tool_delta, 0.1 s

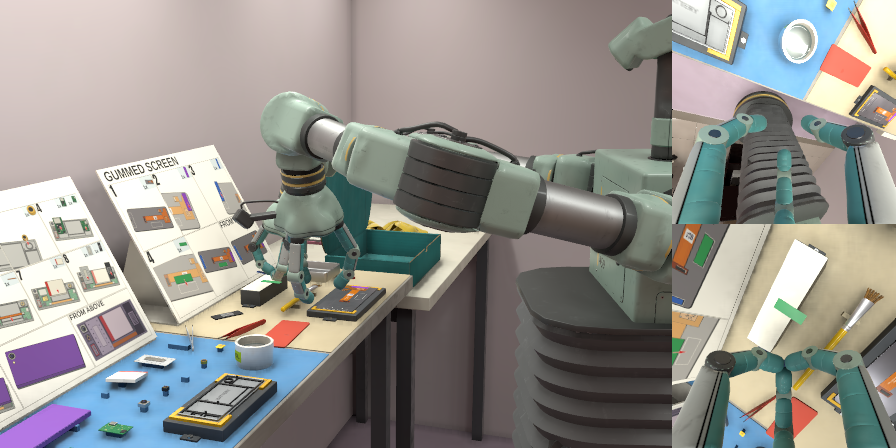R -119 403 1460, -27 96 10, 90 29 -33, 4, tips 0 -9 131, 9 5 132, -9 5 132. L -30 320 1126, 9 97 24, -58 -14 80, 46, tips 0 31 147, 27 -15 147, -27 -15 146. Camera 458, 0 20 98, 100 1 0

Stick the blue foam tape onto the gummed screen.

R489550490484500500498t500500500i499500499m502500499 L500500500500500500499t500500499i500500500m500500500
